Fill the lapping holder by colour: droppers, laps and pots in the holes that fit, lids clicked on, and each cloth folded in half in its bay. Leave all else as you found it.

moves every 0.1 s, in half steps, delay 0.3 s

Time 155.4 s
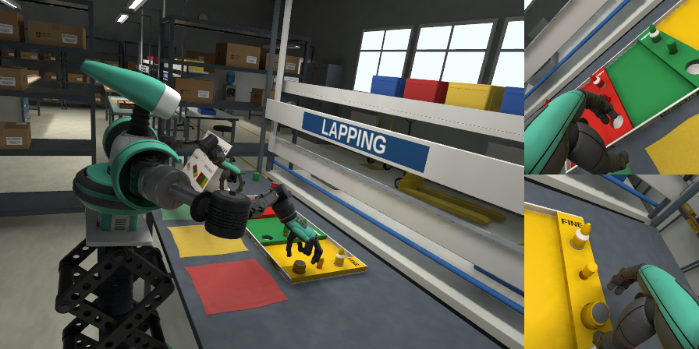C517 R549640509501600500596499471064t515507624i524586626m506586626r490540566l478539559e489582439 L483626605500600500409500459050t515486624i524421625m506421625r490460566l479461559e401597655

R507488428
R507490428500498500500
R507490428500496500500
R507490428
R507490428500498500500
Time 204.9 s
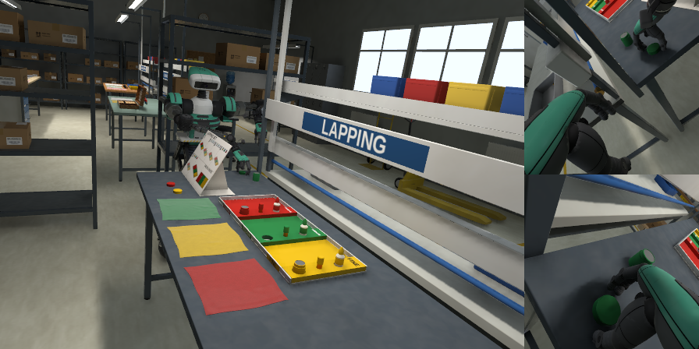C517 R488661800500600500578500438063t515508624i524585626m506585625r490541566l478539559e388597838 L510625878500600500465500594066t515494624i524413625m506413625r490460566l479461559e510570986

R500498500t500503500i500498500m500497500
Rt500505500i500495500m500495500
Rt500505500m500495500
Rt500505500i500495500m500495500
Rt500504500i500495500m500495500
Rt500504500i500495500m500495500
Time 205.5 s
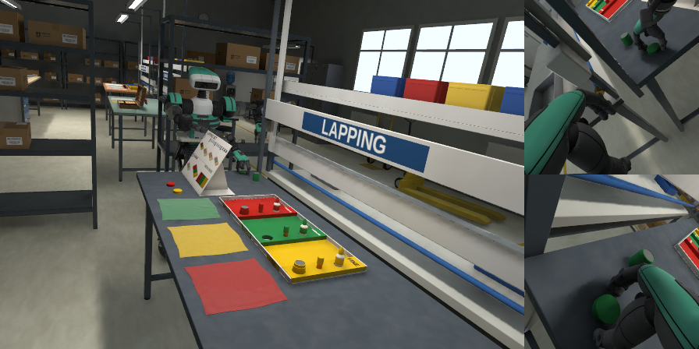C517 R488660800500600500578500438056t515511624i524582626m506582625r490541566l478539559e388597838 L510625878500600500465500594066t515494624i524413625m506413625r490460566l479461559e510570986

Rt500504500i500495500m500495500
Rt500504500i500495500m500495500
Rt500504500i500494500m500495500
Rt500504500i500494500m500495500
Rt500502500i500499500m500499500
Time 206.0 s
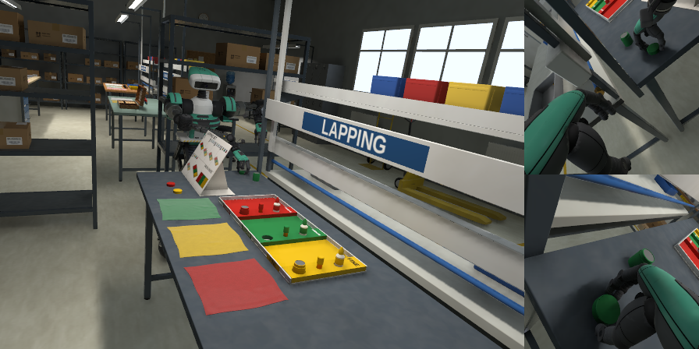C517 R488660800500600500578500438042t515517624i524574626m506574625r490541566l478539559e388597838 L510625878500600500465500594066t515494624i524413625m506413625r490460566l479461559e510570986

Rt500508499i499497499m500498499r500500499l501501499
Rt501514498i499495499m500495498r500500497l501501497
Rt501516497i499493498m500494498
Rt501516497i499492498m500492498r500500497
Ri499491498r500500497l500500498
Rl500500498
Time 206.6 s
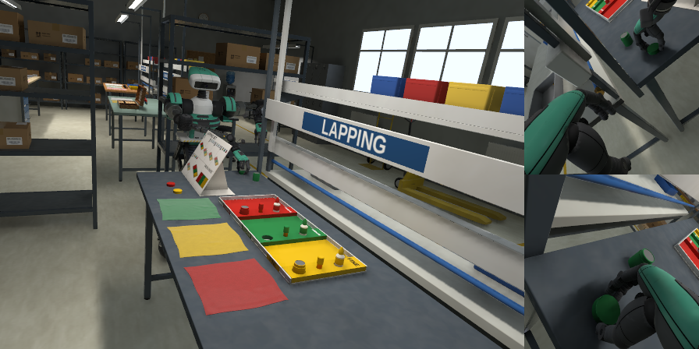C517 R488660800500600500578500438038t515519624i524572626m506572625r490541565l479539558e388597838 L510625878500600500465500594066t515494624i524413625m506413625r490460566l479461559e510570986

Rr500500497l500501498
hold
Rr500501497l500501498
hold
hold
R500488500r499501498l500501498
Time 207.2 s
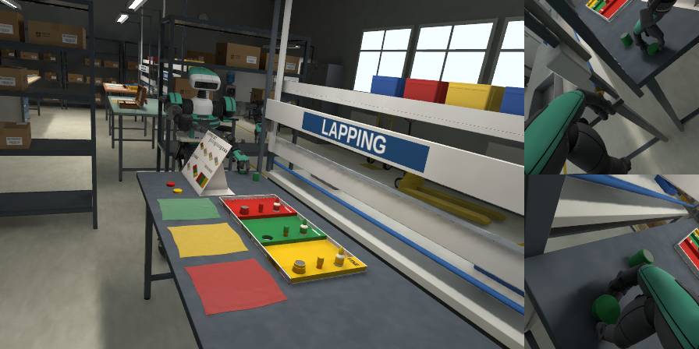C517 R488660800500600500578500438037t515519624i524572625m506571625r490541559l479541553e388597838 L510625878500600500465500594066t515494624i524413625m506413625r490460566l479461559e510570986

R499476502
R497462505
R491456511
R477456524499502502500
R462462538499506502500
R451468553500510500500
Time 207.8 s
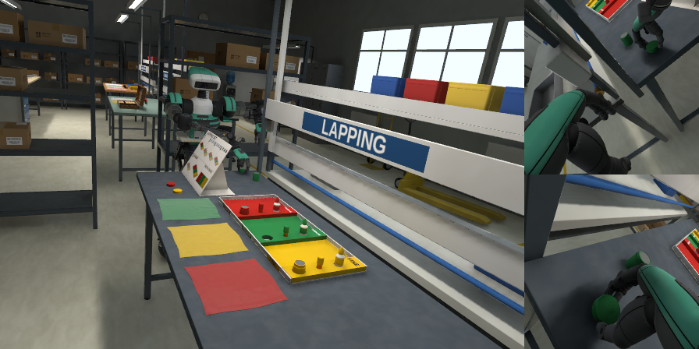C517 R487656801500600500578500438037t515519624i524572625m506571625r490542556l478542551e387595837 L510625877500600500465500594066t515494624i524413625m506413625r490460566l479461559e510570986

R448474560500510500500e444480473
R446476563502510501500
R447474562502510501500
R447474562502510501500
R445476561501510503500
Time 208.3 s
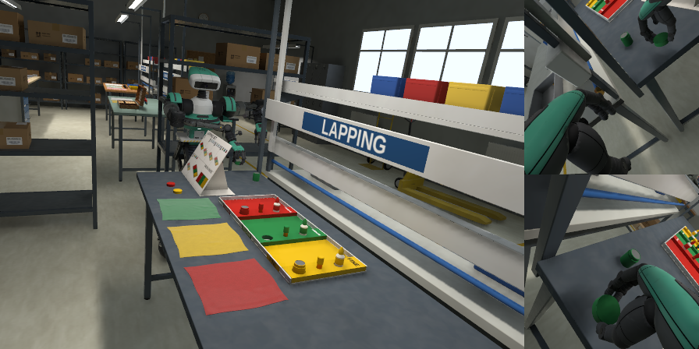C517 R477646812501600499574499433037t515519624i524572625m506571625r490542556l478542551e372590829 L510625878500600500465500594066t515494624i524413625m506413625r490460566l479461559e510570986

R442478554501510503500
R439478543502510501500e459484491
R433482521502510501500
R427486500502510501500
R421488485502510501500
